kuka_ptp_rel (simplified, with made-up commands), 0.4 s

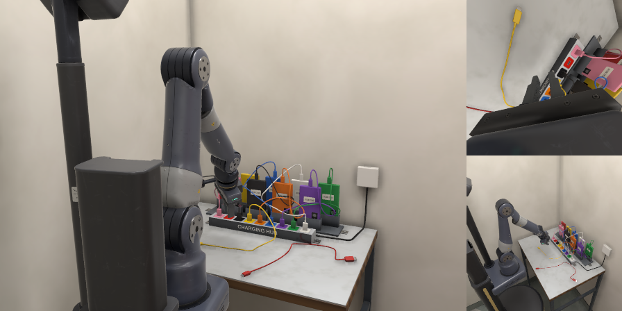R joints 8 17 118 27 21 20, 452 -16 107, 45 10 -89, 68 61 41, 21. Torso joints 494. Base. Camera -804 -391 590, 94 27 -22, 27 -96 -1

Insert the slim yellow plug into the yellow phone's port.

PTP_REL {A1 5.85, A2 1.82, A3 -2.40, A4 10.59, A5 16.68, A6 6.96}
